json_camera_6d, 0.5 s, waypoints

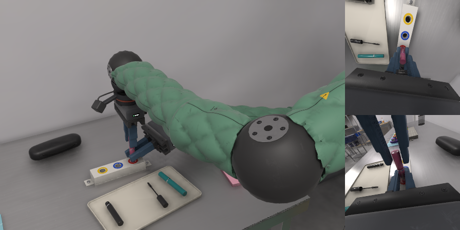R -114 111 1003, -79 50 -35, -57 -41 71, 14. L -113 67 977, 0 87 50, -43 -45 78, 24. Camera 649, 0 -87 -50
{"right": {"position": [-0.114, 0.111, 1.003], "rotation": [-0.215, -0.760, -0.613, -0.575, -0.409, 0.709], "gripper": 0.014}, "left": {"position": [-0.113, 0.067, 0.977], "rotation": [-0.903, 0.218, -0.371, -0.430, -0.449, 0.783], "gripper": 0.024}}

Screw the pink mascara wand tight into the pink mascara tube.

{"right": {"position": [-0.114, 0.111, 1.003], "rotation": [-0.216, -0.759, -0.614, -0.574, -0.410, 0.709], "gripper": 0.010}, "left": {"position": [-0.114, 0.067, 0.977], "rotation": [-0.108, 0.496, -0.861, -0.994, -0.053, 0.094], "gripper": 0.024}}
